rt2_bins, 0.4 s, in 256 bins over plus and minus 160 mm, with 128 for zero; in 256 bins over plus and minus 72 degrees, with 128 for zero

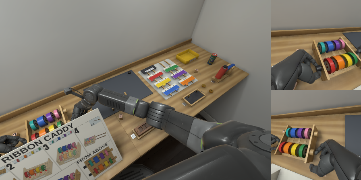R 440 183 71, -51 60 -61, 84 21 -50, 22, tips 15 21 124, 15 72 125, 6 43 74, -10 40 66, -21 39 59. L 406 406 57, -6 -68 -73, -95 -20 26, 8, tips 16 -31 124, 15 -62 125, 6 -45 63, -10 -43 56, -22 -41 51. Base. Head -20 50. Camera 64 -23 667, 60 -22 -77, -34 -94 0

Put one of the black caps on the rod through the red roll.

0 128 128 128 128 128 128 198 128 128 128 128 128 128 128 128 128 128 128 128 128 128 128 128 127 128 128 128 128 255 127 129 128 129 128 128 128 128 128 128 128 128 128 128 128 128 128 128 128 128
